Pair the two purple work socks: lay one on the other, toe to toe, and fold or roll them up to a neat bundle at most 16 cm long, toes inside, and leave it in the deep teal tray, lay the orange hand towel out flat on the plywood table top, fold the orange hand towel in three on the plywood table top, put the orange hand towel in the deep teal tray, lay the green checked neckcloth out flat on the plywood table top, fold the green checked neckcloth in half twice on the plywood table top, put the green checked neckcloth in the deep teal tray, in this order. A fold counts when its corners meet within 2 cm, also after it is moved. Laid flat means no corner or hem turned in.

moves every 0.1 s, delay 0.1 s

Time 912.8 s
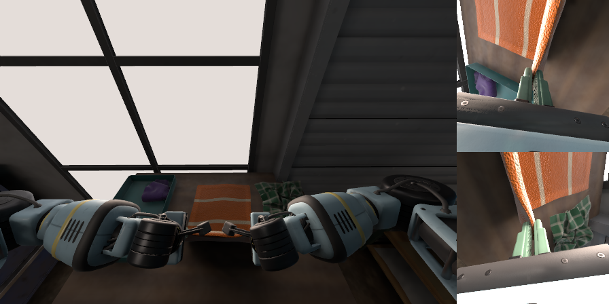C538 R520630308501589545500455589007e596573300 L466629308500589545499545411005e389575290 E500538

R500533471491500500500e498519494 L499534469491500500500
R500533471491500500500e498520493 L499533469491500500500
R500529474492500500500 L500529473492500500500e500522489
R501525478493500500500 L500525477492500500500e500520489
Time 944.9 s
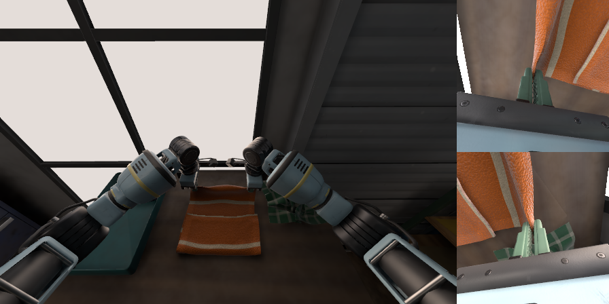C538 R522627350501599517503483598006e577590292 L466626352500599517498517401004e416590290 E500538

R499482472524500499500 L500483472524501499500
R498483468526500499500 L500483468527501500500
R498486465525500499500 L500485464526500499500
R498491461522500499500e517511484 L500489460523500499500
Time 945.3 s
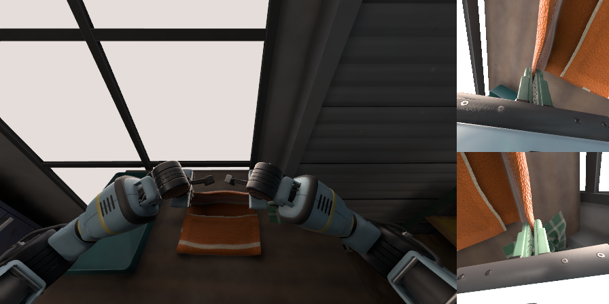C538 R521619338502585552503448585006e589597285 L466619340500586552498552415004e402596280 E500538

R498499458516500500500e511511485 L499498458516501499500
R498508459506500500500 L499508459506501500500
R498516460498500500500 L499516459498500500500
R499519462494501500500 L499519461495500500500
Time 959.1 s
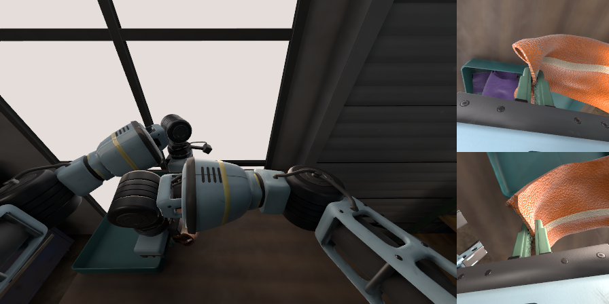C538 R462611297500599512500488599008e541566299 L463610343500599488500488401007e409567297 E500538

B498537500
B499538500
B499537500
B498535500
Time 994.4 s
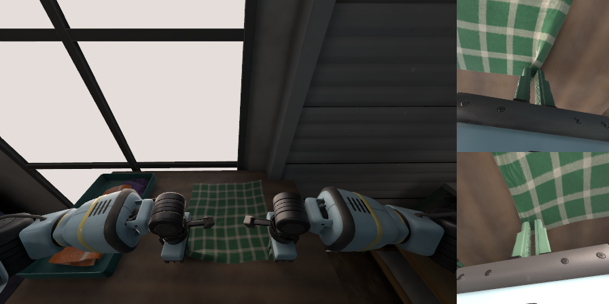C538 R534638300500600500500500600008e610580283 L467638300500600500501500400009e392583282 E500538

R500514498 L500514498
R502509499 L498509499500500500507
R504504499 L496505499
R504493500 L496494500
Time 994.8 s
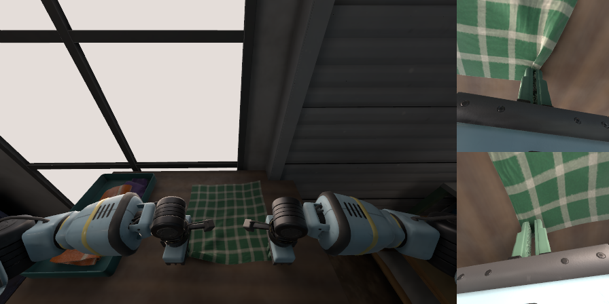C538 R534641300499600501500499600008e610582283 L467641300500600501501501400006e392584282 E500538

R502480504499500500509 L498481503500500500510
R498472518500500500500e498483510 L501472518
R497473532500500500510e492481514 L503473532500500500509
R497478545500500500500 L504478545
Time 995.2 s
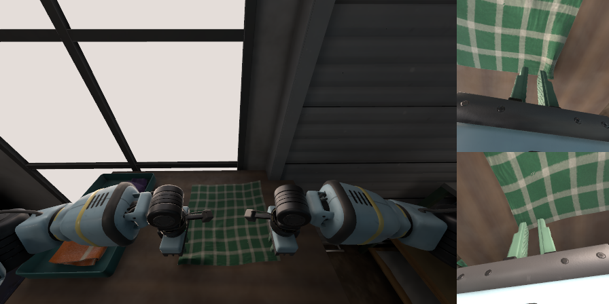C538 R534633305500600500500500600024e610577284 L466632305500600501501501400024e391581284 E500538

R498483553500500500504 L503483552500500500504
R499489557 L501490556
R500496557 L499496557500500500500
R501501557 L498501557e524491515
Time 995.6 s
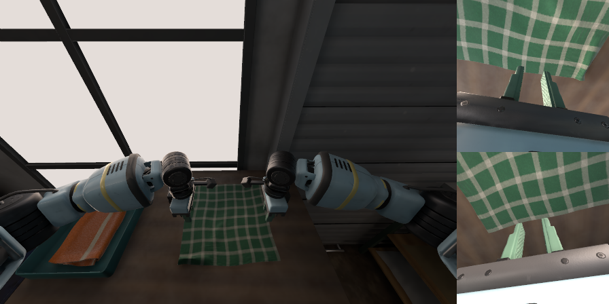C538 R533626327500600499500501600030e604572290 L467626327500600500501500400030e398575290 E500538

R502504557500500500503 L498504558500500500503e527491516
R503506556 L497506556e531493515
R503507555 L497507555e535494514
R503505549 L497505548501500500500
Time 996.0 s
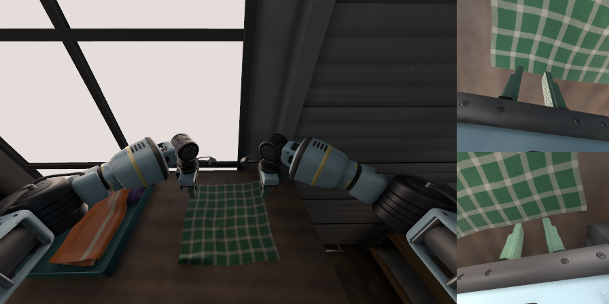C538 R534628351500600498500502600033e592570297 L466628351500600498501498400033e409572296 E500538

R503506540 L497506539
R502505536501500500500 L498504536
R501504526 L499503526
R501502512
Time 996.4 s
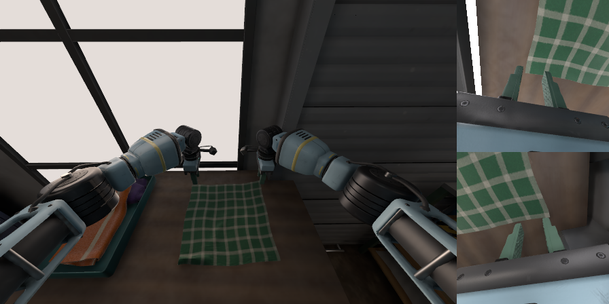C538 R535630368499600498500502600033e575568301 L465629368501600498501498400033e426569301 E500538

L499501502500500501500
hold
hold
hold
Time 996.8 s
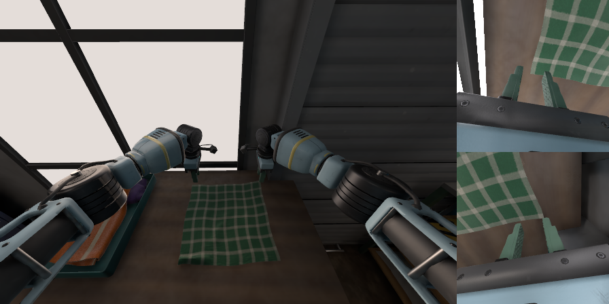C538 R535630370500600499500501600033e571568302 L465630369500600498501498400033e430568302 E500538

hold
L501501485500500500495
L501501469
L499501462
L500501458499500500495e463507489
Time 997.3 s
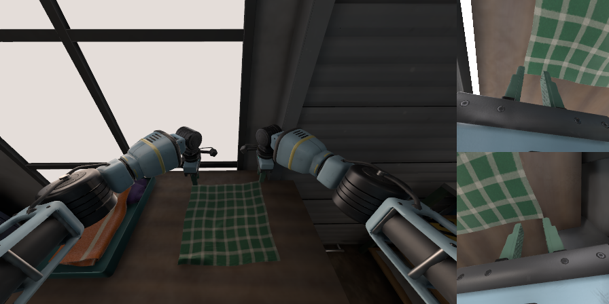C538 R535630370500600499500501600033e571568302 L465630363500600498501498400028e422571300 E500538

L501502449e463507487
L501501441498500500494e463508484
L501500436
L501501434498500499494
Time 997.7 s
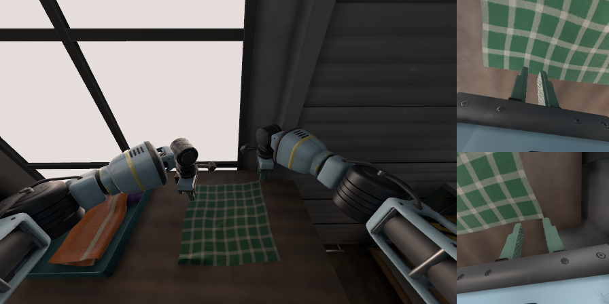C538 R535630369500600499500501600033e572568302 L465630342500600498500498400017e406574294 E500538

L501502433
L500501433498500500497
L501501434e482506486
L501503439
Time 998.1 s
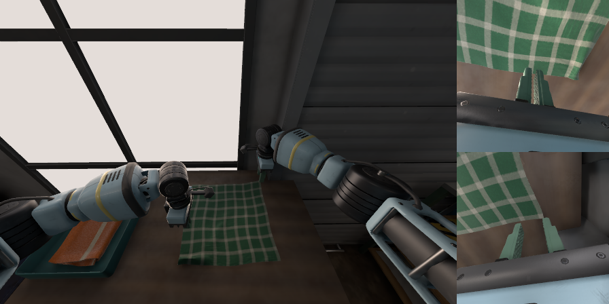C538 R535630369500600499500501600033e572568302 L466630314500600497500497400006e394578287 E500538

L500508455498500500500
L500513472
L500519485
L500522493500500500504
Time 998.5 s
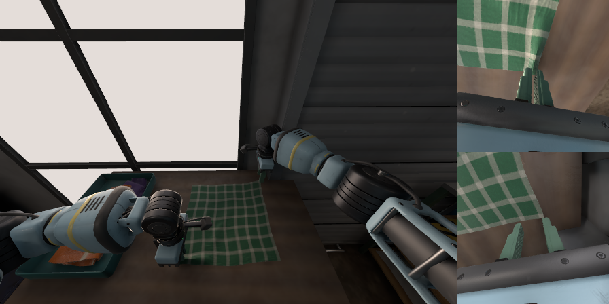C538 R535630369500600499500501600033e572568302 L466633294500600495500495400006e390581282 E500538

L500520497500500500504
L501515498
L501508497500500500497
L500508494
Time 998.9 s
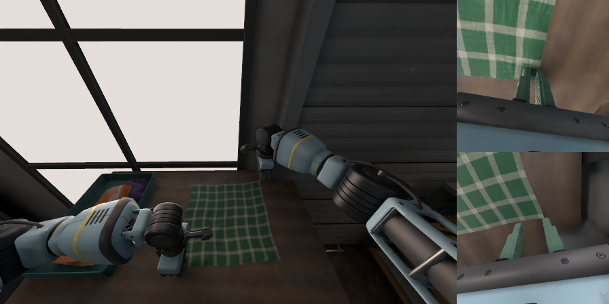C538 R535630370500600499500501600033e572568302 L466640293500600496500496400010e390585280 E500538

L499508491
L499504491
L499491494
L499478502498500500504
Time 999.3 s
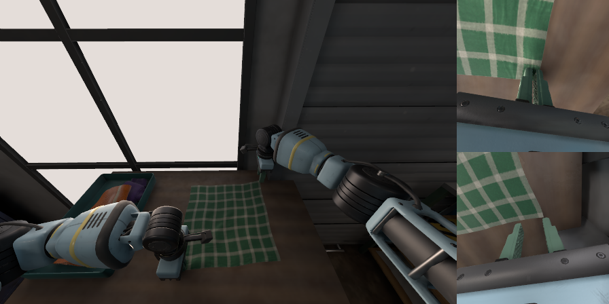C538 R535630369500600498500502600033e571568302 L466640291500600497501497400004e390585280 E500538

L500474516
L500480529500500500505
R500501500 L499489546500499500500
L499496559500498500505e512487514
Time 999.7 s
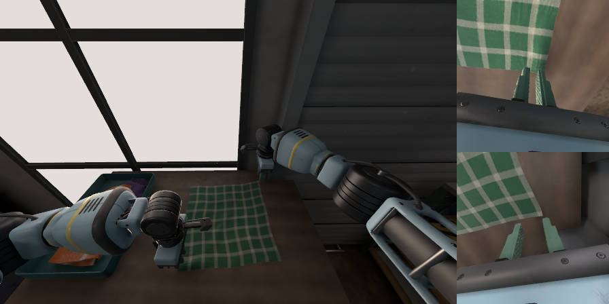C538 R535630369500600499500501600033e572568302 L466631297500600496501496400012e390581283 E500538

L499499564501498500500
L499499566502499500506
L498499564502499500500
L498499564502498500506
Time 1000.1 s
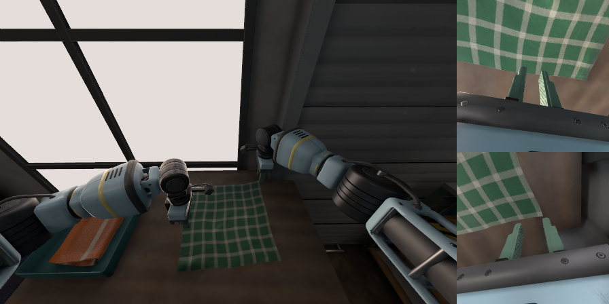C538 R535630369500600499500501600033e571568302 L465630323500600496503496400023e397577289 E500538

L499499565
L499499563501498500505
L499499555
L499499548502499501500
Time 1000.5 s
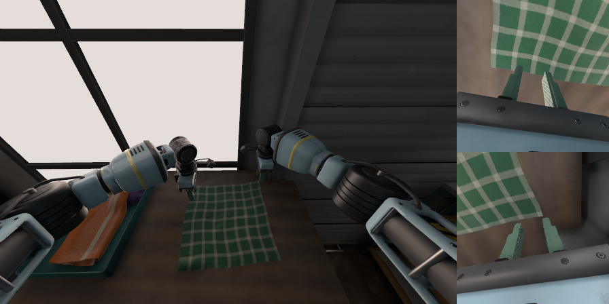C538 R535630369500600499500501600033e572568302 L465630351501600497506496400034e411574296 E500538

L499500539502499501500
L500500522
hold
hold
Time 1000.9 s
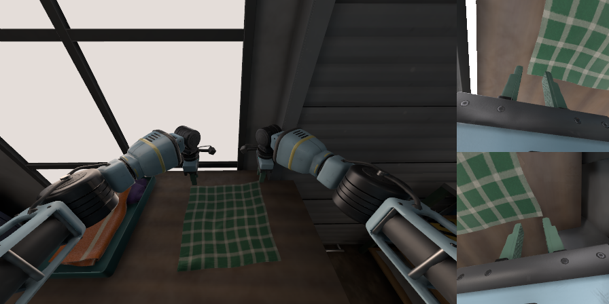C538 R535630369500600499500501600033e571568302 L464630366500600497507497400034e425570301 E500538

R493511501500497500500 L498512497501499500500e494503498
R488523503500494500500 L497523495501498500500
R488526503499493500500 L496525495
R492519503500495500500 L498520497500499500500
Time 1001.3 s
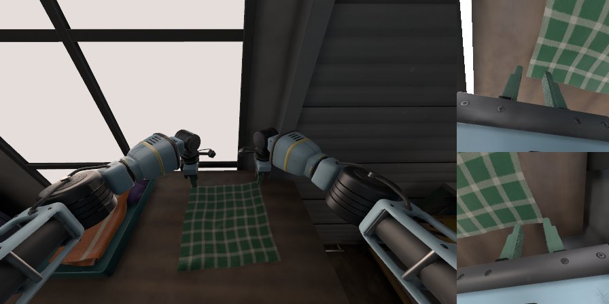C538 R532635370500600498495502600033e566570302 L463634365500600499508499400034e424572300 E500538

R496516501 L499516498
R499514500500500499491 L500514498500499500490
R500508498 L501508497
R500508496500500500488 L500507496500500500490
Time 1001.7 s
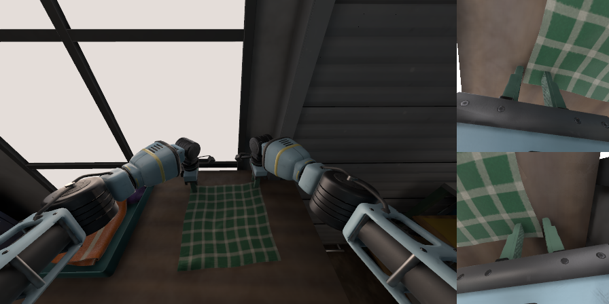C538 R530641371500600498491502600026e558571302 L463641365500600499510499400025e424575300 E500538

R501508495 L500507495500500500490
R502507495500500500493 L500507495500500500492
R501507493 L500506493499500500493
R502506493 L500506494
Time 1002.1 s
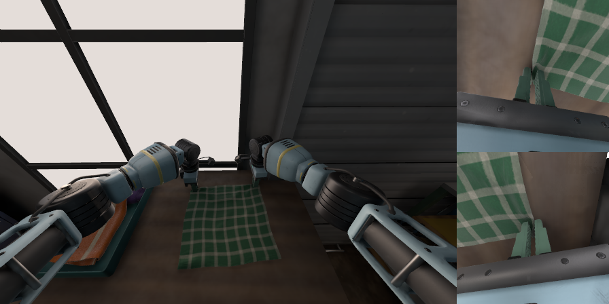C538 R530641369500600498490502600008e563573302 L463641363500600499510499400007e422576299 E500538

L500506496500500501495
hold
R501506498 L499506498499500500500
hold
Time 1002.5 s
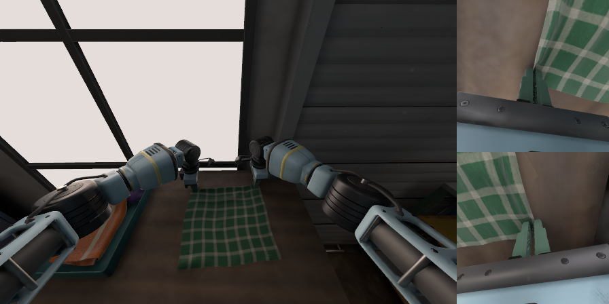C538 R530641367500600499490501600007e567573301 L464641361500600500510500400002e420576299 E500538

hold
hold
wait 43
R501503498e503498500 L499503499
R501489499e507492501 L499489499
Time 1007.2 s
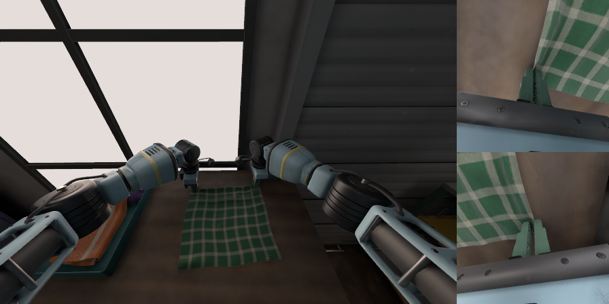C538 R530641367500600499490501600007e567573301 L464640361500600499510499400002e420576298 E500538

R501475500e511487502 L499475499
R501477500500500501495e508489502 L500477500
L500492499
hold
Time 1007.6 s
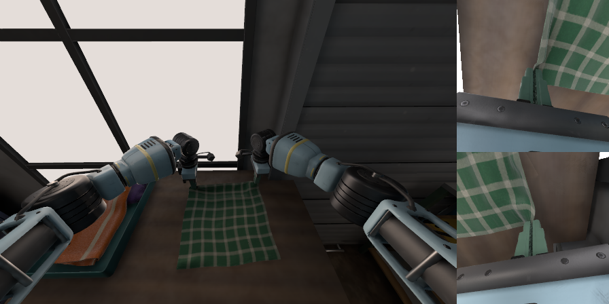C538 R531634367500600498490502600002e570569302 L463633361500600499510499400002e418573299 E500538

R500502500 L500502500
hold
hold
hold
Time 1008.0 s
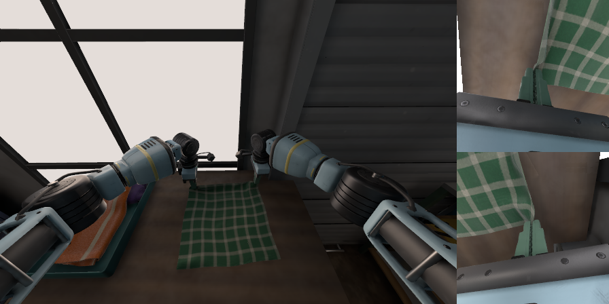C538 R531634367500600498490502600002e571569302 L463633361500600499510499400002e418573299 E500538

hold
hold
hold
L500501500
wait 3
R500493494504500500500 L501494493504500501500
R501486487508501500500 L501487486508501501500
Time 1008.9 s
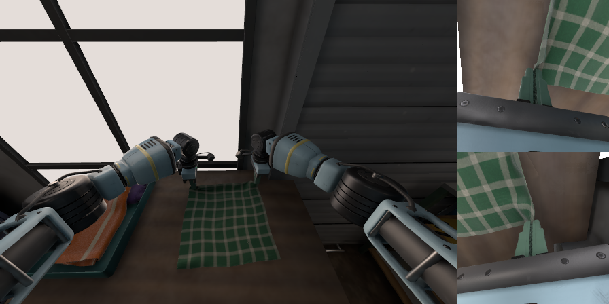C538 R530634366500600499491501600002e571569302 L463633360500600499510499400002e418573299 E500538

R502482482510501501500 L501483482510501501500
R501482479512501501500 L501482480512501501500
R501480477514501501500 L501481477514501501500
R501480473516500501500 L501481474516501501500
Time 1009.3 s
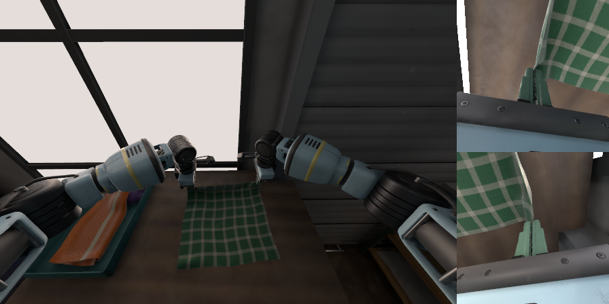C538 R531626359499599516492484598002e588569298 L464626353498599517508517402002e407572295 E500538

R501481469519500501500 L501481470518501501500e472495487
R501483466521501501500 L502483467521501502500
R501485464523501501500 L502485464524502502500
R501488462523501501500e524504484 L503488462523502502500
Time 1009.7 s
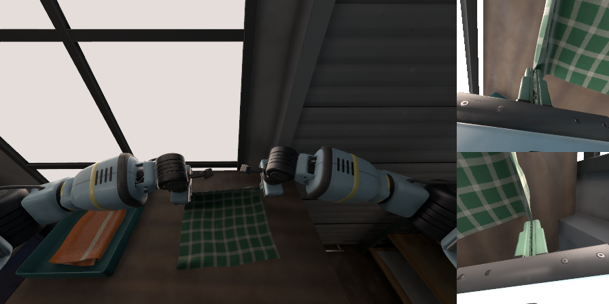C538 R532618346498589545494455589002e604568292 L464617340496589545506545411002e395571290 E500538

R500493459519501501500e517506487 L503493460519501501500
R501499458512501501500e510510490 L503499460512501501500
R501509460502502501500e505511493 L502508461502502500500
R502516462494502500500 L502515462494502500500
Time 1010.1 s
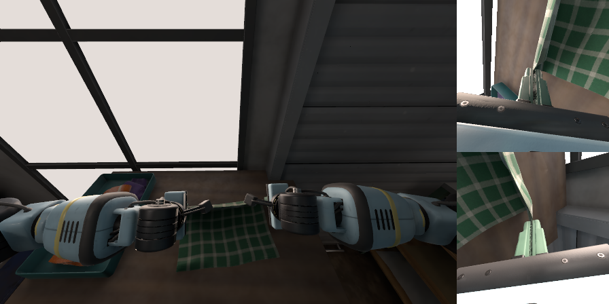C538 R533615328497576565497435576002e612571286 L466615322497576565504565424002e390574285 E500538

R501519464490501499500 L502519464490501500500
R502521463488501499500 L502521464489501500500
R502521464488501499500 L502520464488501500500
R502518468489501500500 L501518467489501500500
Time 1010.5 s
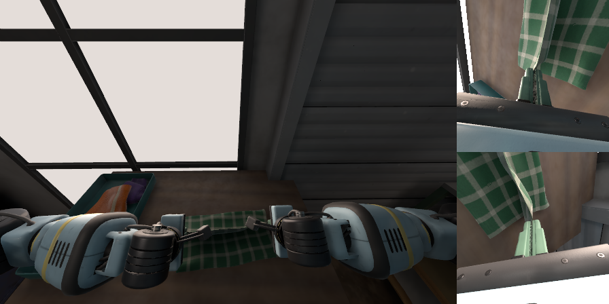C538 R534624312499585553498447585002e612575283 L466623306498584554503554416002e390580283 E500538

R500510482494501500500 L501511482
R500503494 L500504495498500500500
L500500500
hold
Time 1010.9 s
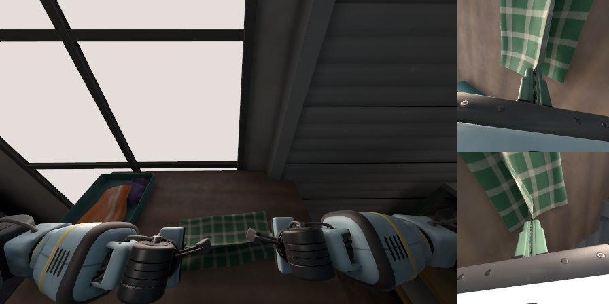C538 R534627306500588547499453588002e612579282 L467627300499588547502547412002e391583282 E500538

hold
hold
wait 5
R500502500 L500502500
R500508498502500500500 L501508497502501500500e500502499
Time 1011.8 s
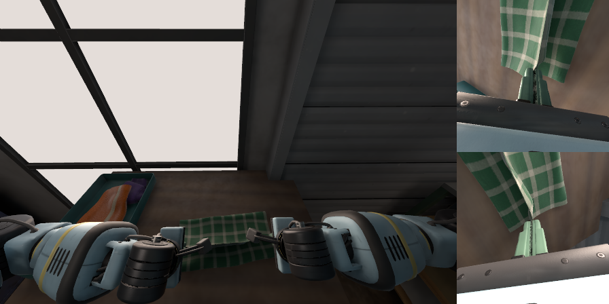C538 R534627306500588547499453588002e612579282 L467627300498588547502547412002e391583282 E500538

R499515496505501500500 L501514494505501500500
R499518494506501500500 L501516492506500500500
R499517495506501500500 L501516491506500500500
R500515496506501500500e498509497 L501514489505501500500
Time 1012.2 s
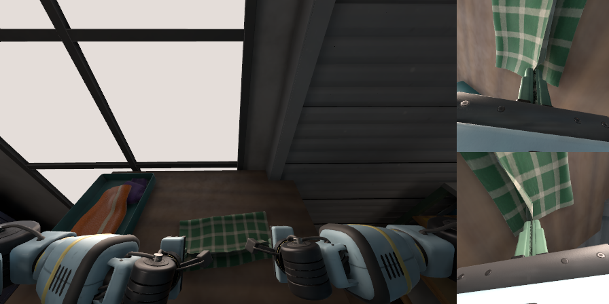C538 R534634304500585553500447585002e611583281 L467633297499585553502553415002e391586280 E500538

R500513497504501500510 L501511488504500500510
R499507498502500500509 L501506492502500500508
R499502499501500500500
R500500500
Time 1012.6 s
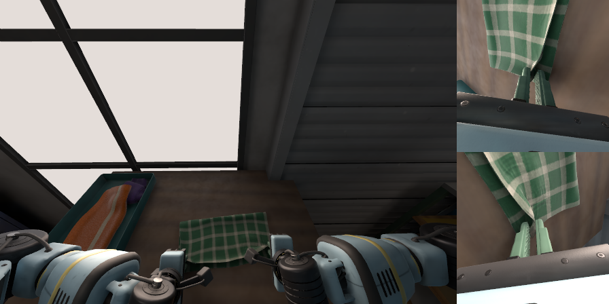C538 R533638303501582557500443582011e610586280 L467637293499582557501557418010e393591278 E500538

L500500500500500500500
hold
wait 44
R500499499500500500507 L500500501500500500508
R500496496498500500500 L500497505499500500500
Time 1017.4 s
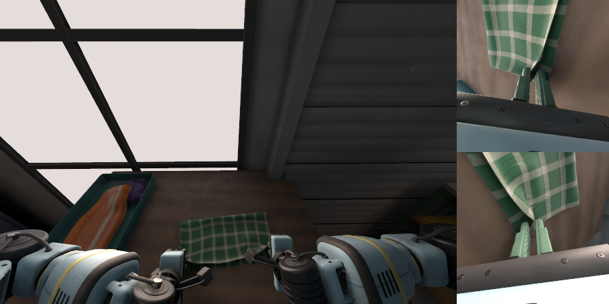C538 R534638303501582558501442582011e610586280 L468637293499582557501557418013e393591278 E500538

R500493493495500500508 L500493508496500500503
R500488490486500500500 L500488500485500499500
R501484488476500499504 L500484488475499498504e495482508
R505482489474500499500 L503482480474497498500e500485509
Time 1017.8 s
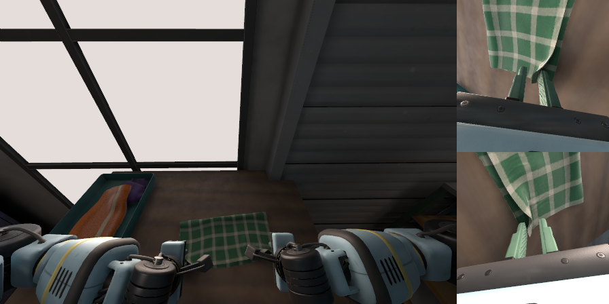C538 R534634299501589545500455589025e611584281 L467633294500590544502544410025e391588280 E500538

R512482491476500499509 L507483479476493498509e508491510
R528480497479500501500 L518482489479484497500e519488519
R542478502482500502506 L529482501483474497505e531485527
R548478506487500502500 L541484512487467498500e541482531
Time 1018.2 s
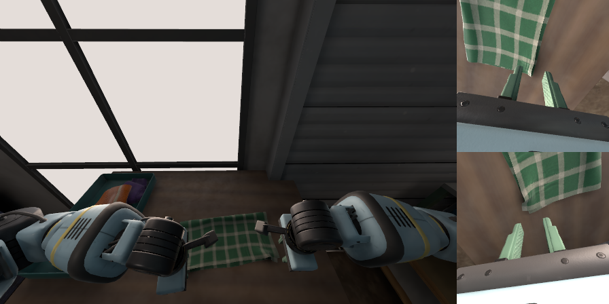C538 R542626297501599512500488599040e617575280 L473625288500599512520512403039e395582285 E500538

R545481506491500501500 L548490518491463499500e549488527
R535486504495500500500 L551497521496462500500e552498520
R526489504498500500500 L553502522499462500500e553494517
R521491503 L553505523501462501500e553493513
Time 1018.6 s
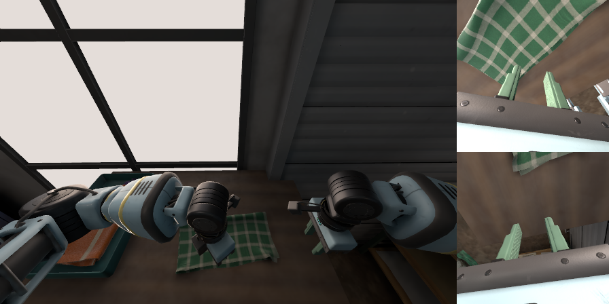C538 R560618299500600500500500600040e630565268 L494622295499600500568501427039e415577296 E500538

R521491503 L553506524502462501500e554498507
R521492503 L554506524502463501500
R521492503 L554506524502463501500
R521492503 L554505524502464500500
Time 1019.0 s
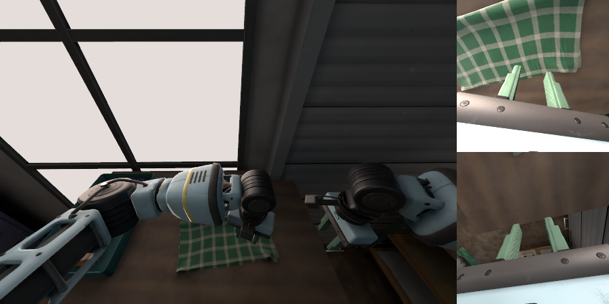C538 R569614301500600500500500600040e635562262 L517624306497600499597503474039e439576300 E500538

R519492503 L550505523502467500500
R512495502 L531504514501479500500
hold
L499501502
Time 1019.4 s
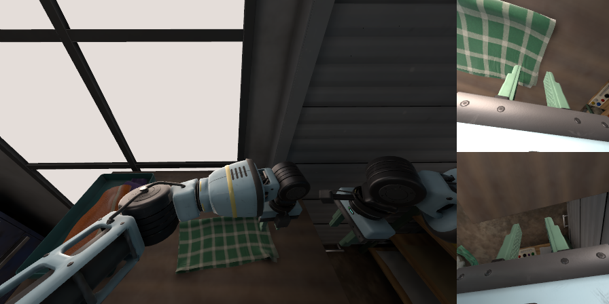C538 R575612302500600500500500600040e638559256 L533625313496600498599504512039e460576297 E500538

hold
R498501500500499500503 L496500501
R488507502500497500500 L479499502e477500506
R476513504500496500504 L458497504e458501509
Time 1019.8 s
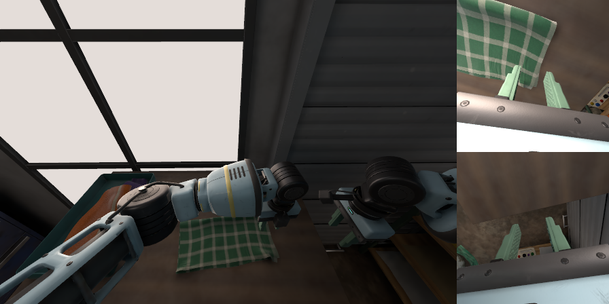C538 R574612302500600500499500600043e638559256 L532625313497600499599503513039e459576297 E500538

R470515505500495500500 L447496505e448503508
R469516505500494500505 L448496504e450502504
R468518506501493500500 L456497503
R465519506501493500504 L466497503
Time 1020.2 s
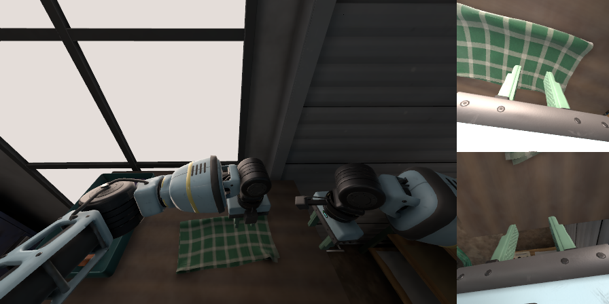C538 R562619304500600500491500600052e632564266 L511624315497600500599503513039e440577300 E500538

R462521506500493500500 L480499502
R462520507501493500504 L493499501
R463520506501493500500
R467518505500494500500e473511520
